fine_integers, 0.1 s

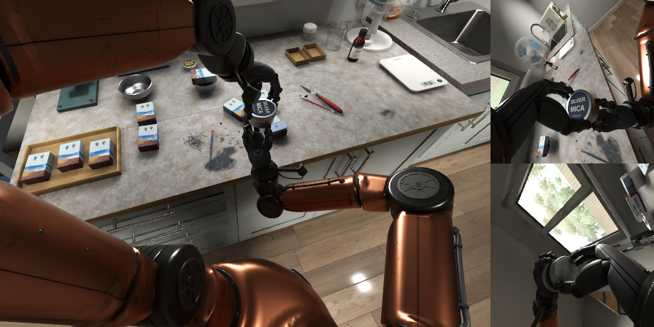R 380 169 219, 0 0 100, 57 82 0, 44, tips 15 11 105, 19 69 105, 3 66 105, -9 36 47. L 381 172 250, 0 0 -100, -94 34 0, 51, tips 13 -9 105, 21 -73 105, 6 -72 105, -9 -34 51. Camera 45 33 568, 51 26 -82, 46 -89 0
37956,16911,21940,-4,9,-6048,4376,1451,1112,10457,1932,6854,10531,273,6641,10477,-866,3637,4695,38070,17187,25042,-18078,25669,-21,5120,1333,-867,10476,2103,-7339,10518,577,-7154,10515,-853,-3413,5060

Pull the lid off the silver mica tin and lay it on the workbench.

37953,16899,21941,-13,9,-6040,2895,1890,5864,8306,1743,4053,9781,435,4397,9680,-867,3640,4687,38110,17194,25758,-18063,25672,-3,3639,1783,-5667,8476,1802,-4339,9918,476,-4554,9715,-853,-3465,4869
